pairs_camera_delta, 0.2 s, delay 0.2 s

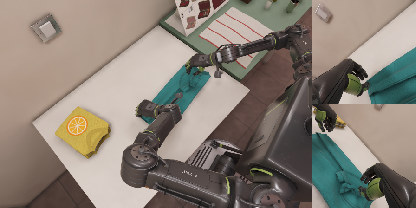R 190 -163 1023, -12 38 92, -94 -34 1, 15, tips 15 33 124, 21 63 125, 4 62 125, -13 61 122, -28 63 109. L -46 40 955, -17 37 91, 82 57 -9, 11, tips 15 -34 124, 21 -60 125, 4 -61 125, -13 -60 122, -28 -62 109. Base. Camera 942, -4 -42 -91

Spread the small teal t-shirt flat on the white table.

R: position x=-21 y=-16 z=+8 rotation rx=-1.1 ry=+9.1 rz=+6.4 grip=-11 thumb thumb_x=+0 thumb_y=+6 thumb_z=+0 index index_x=+0 index_y=-6 index_z=+1 middle middle_x=+0 middle_y=-6 middle_z=-1 ring ring_x=+0 ring_y=-4 ring_z=+0 little little_x=+0 little_y=-4 little_z=+0 | L: position x=-11 y=-8 z=+3 rotation rx=-0.9 ry=+8.5 rz=-0.7 grip=-6 thumb thumb_x=+0 thumb_y=-4 thumb_z=-1 index index_x=+0 index_y=+4 index_z=-1 middle middle_x=+0 middle_y=+2 middle_z=-1 ring ring_x=+0 ring_y=+2 ring_z=+0 little little_x=+0 little_y=+2 little_z=+0 | base forward=+0 left=+0 turn_left=+0.0
